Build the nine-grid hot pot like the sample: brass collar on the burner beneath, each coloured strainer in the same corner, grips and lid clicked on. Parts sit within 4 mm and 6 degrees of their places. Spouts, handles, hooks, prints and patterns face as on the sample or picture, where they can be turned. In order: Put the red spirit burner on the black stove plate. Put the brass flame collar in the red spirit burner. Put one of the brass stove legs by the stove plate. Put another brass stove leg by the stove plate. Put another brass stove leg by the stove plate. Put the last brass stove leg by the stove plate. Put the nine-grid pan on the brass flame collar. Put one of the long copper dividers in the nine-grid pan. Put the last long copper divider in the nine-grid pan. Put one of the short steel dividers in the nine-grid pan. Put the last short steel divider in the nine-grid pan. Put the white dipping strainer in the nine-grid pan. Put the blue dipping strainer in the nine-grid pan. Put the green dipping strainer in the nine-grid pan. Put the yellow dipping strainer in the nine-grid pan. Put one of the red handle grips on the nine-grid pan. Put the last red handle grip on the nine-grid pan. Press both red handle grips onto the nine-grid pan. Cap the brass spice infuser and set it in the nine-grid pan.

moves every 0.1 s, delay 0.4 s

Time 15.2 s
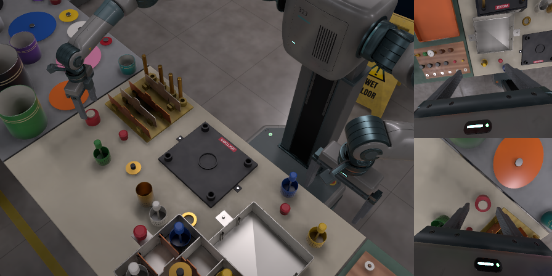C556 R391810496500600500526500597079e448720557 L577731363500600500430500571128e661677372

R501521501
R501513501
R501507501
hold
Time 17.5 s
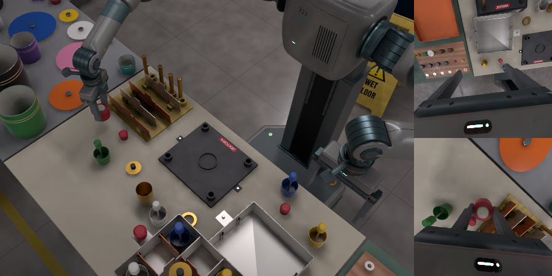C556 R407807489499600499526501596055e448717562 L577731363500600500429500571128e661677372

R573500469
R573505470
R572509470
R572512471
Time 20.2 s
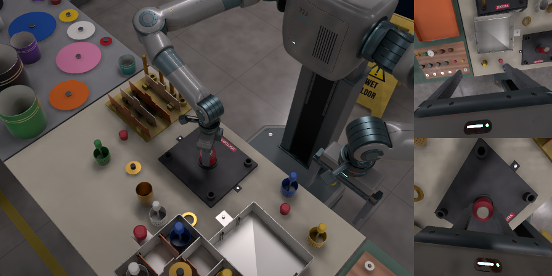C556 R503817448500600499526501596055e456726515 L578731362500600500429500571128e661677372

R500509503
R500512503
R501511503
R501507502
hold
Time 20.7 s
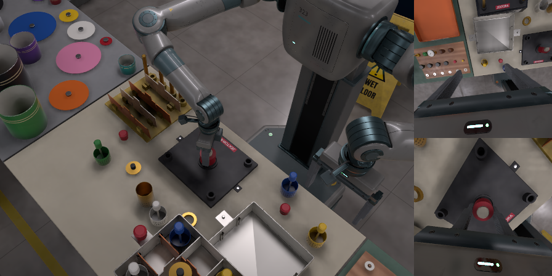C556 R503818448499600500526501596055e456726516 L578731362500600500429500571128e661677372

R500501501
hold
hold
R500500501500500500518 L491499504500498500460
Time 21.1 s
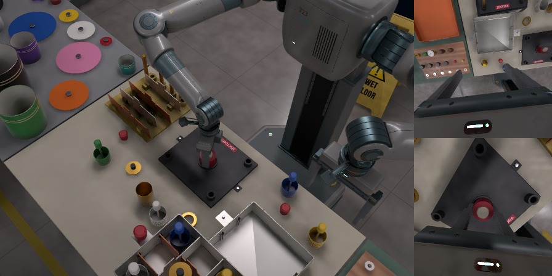C556 R503821449500600500526501596055e457728516 L578731362500600500429500571128e661677372

R500499501 L480500508500495500460
R500492501 L464503514500492500462
R499481502 L450508518500489500500
R499465504 L440516522500489500500e442491497
R497452508 L435524523500489500500e436494498
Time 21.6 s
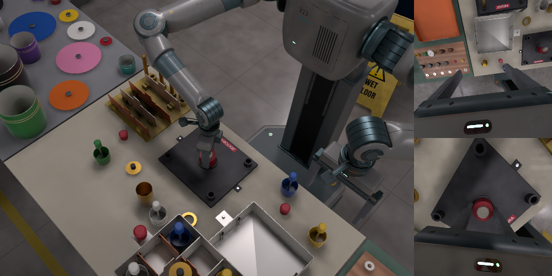C556 R503821449500600499526501596072e457728516 L577731362500600500429500571116e661677372

R493448521 L435531524499490500500e435499499
R487451536 L437536523499490501500e435505500
R482459551 L439541523499491501500e436511501
R479467560501500499466 L440544522500492501500e437515503
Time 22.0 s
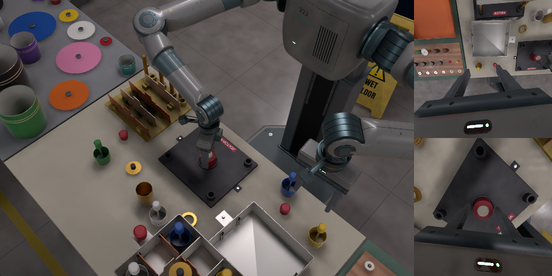C556 R503817449499600499526501596073e456726516 L564733367500600501423500563078e649675370

R477474565 L441547521500492501500
R476478567 L442548520500492501500
R476480568 L444549520500491501500
R476481568e497489579 L445550520500491501500
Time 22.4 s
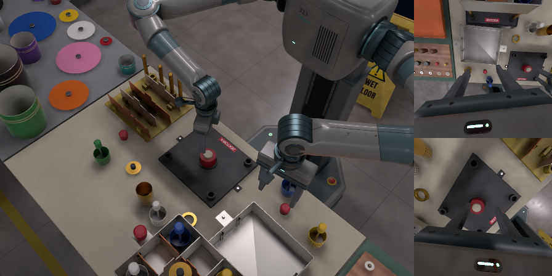C556 R500802457499600499526501596073e452716526 L545744373501600500416501555078e629674370

R477482568e502489579 L445550519499491501500
R477484568e507489580 L446551519499491501500
R477486568 L448553518499491501500
R477489568 L450556517499491501500
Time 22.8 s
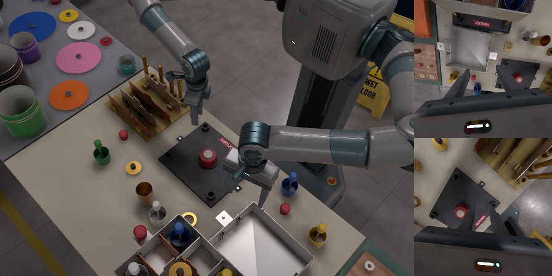C556 R492795477500600499526501596039e448711548 L526759379501600500412501547078e610680372

R477492566 L454559516500491501500
R479494561 L457561514500491501500
R484496549 L463564512500493501500
R489498535 L467567510499494501500e459547527
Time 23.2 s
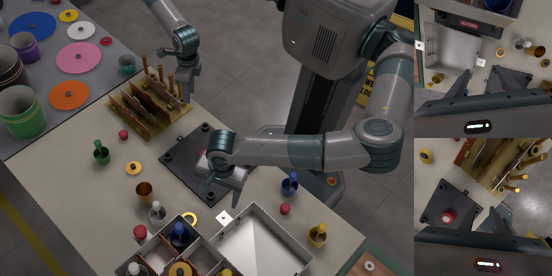C556 R484790498500600499526501596039e449708574 L509774385501600500408501538078e592689377

R494499521 L475567508
L481564505
L488551503
L494536502
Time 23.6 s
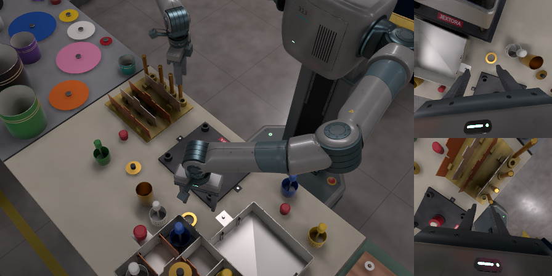C556 R477788517500600499526501596039e456709599 L495793390501600501404501529078e577702384

L498520501
hold
hold
hold
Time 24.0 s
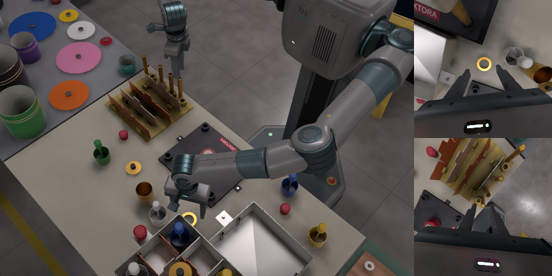C556 R475788522500600500526500596039e459709605 L488813392501600500404501526078e568716391

hold
hold
hold
hold
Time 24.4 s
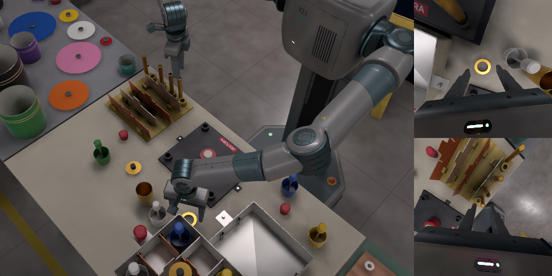C556 R475788522500600500526500596039e459709605 L487818392500600500404501526078e566719393

R503499499 L503498500
hold
hold
R502499499
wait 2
L502506500501499500500
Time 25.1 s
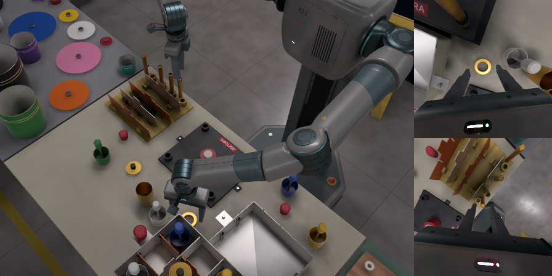C556 R476788522500600500526500596039e459709605 L487818392500600500404500526078e567719392

L502514499
L501521499
L501522500
L501518500500500501500
L502512500
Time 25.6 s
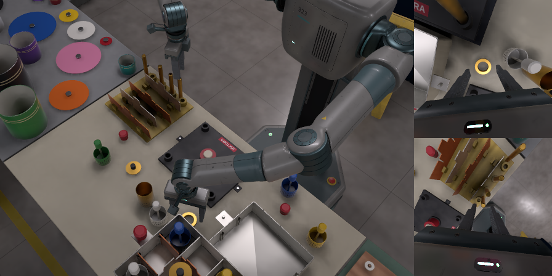C556 R476788522500600500526500596039e459709604 L487819392500600500403500526078e567719392

L502506500
hold
hold
L501500501500500500465
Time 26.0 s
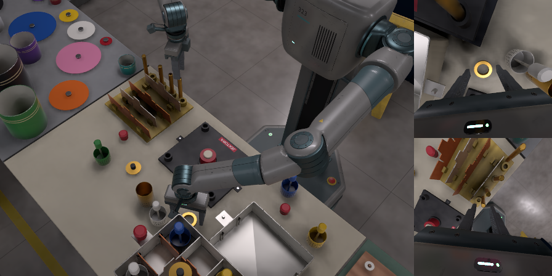C556 R476788522500600500526500596039e459709604 L487825392500600501403500525078e566724394

hold
L501499501
hold
hold
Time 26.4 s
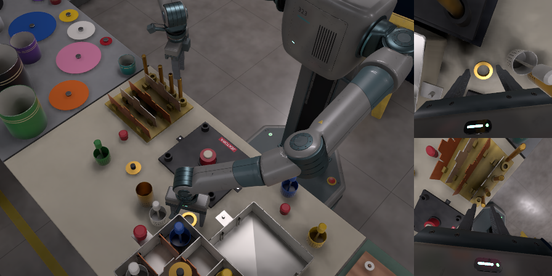C556 R476788522500600500526500596039e459709604 L487827392500600501403500526078e566726394

hold
L502490500
L502480503500499500500
L505466514500497500500
L510459529500495500500
L515461546500494500500
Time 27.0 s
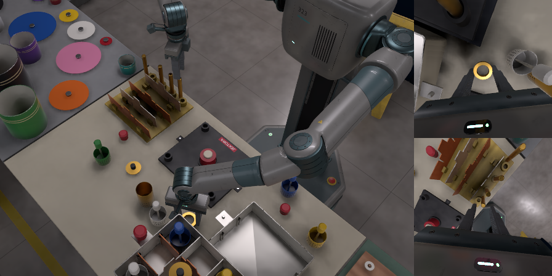C556 R476788522500600500526500596039e459709604 L487827392500600501403500526054e566726394

L519468559500492500500e503465495
L521476568500492500500
L523482572501492500500
L523486574501492499500
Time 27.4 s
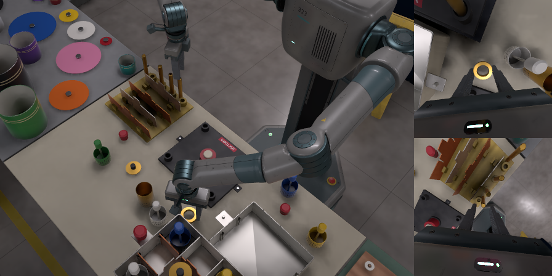C556 R476788522500600500526500596039e459709604 L488820395500600500403500523054e567720392

L524489574501492499500
L523492573501491499500
L522496570501491500500
L519499560501492500500
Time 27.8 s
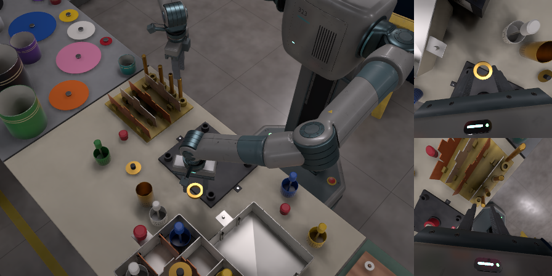C556 R476788522500600500526500596039e459710605 L493811414499600499401499515054e568709390

L515501547500494500500
L510502530500496500500
L506501516
hold
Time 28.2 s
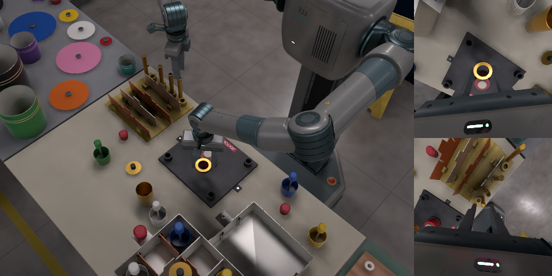C556 R476788522500600500526500596039e459710604 L500808437500600500400500506054e564704394

hold
hold
hold
hold
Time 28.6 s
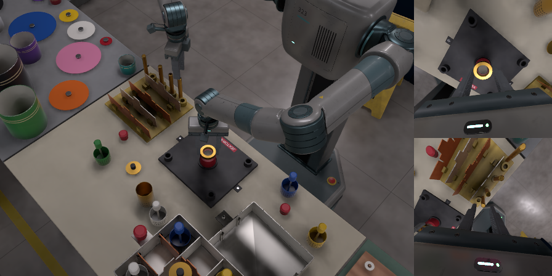C556 R476788522500600500526500596039e459710604 L503809448500600500400500501054e561704398

L501504500501500500500e498502502
L501509500e498505502
Re500497498 L501513500e497511502
L501514500e497513502
Le497510502
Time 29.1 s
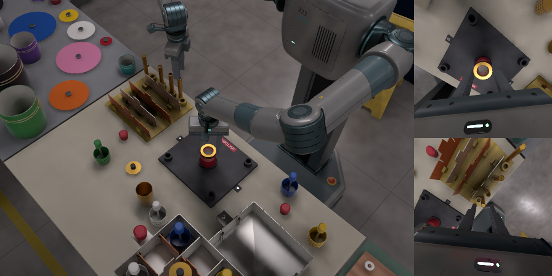C556 R476788522500600500526500596039e459710604 L503809449500600500400500500054e561704398

Re499500498 L502505500
hold
hold
hold
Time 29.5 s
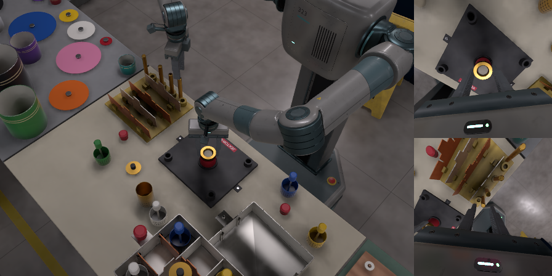C556 R476788522500600500526500596039e459709604 L503813449500600501400500500054e560706398

hold
L501499500
hold
hold
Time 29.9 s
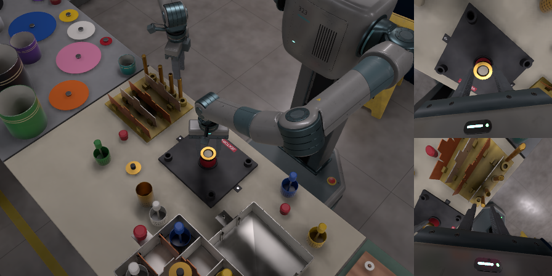C556 R476788522500600500526500596039e459709604 L503814449500600501400500500054e560707398

hold
L502499500500500500518
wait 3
L501499500
hold
hold
L501493500500499500500
L502484499
L510473490500495500500
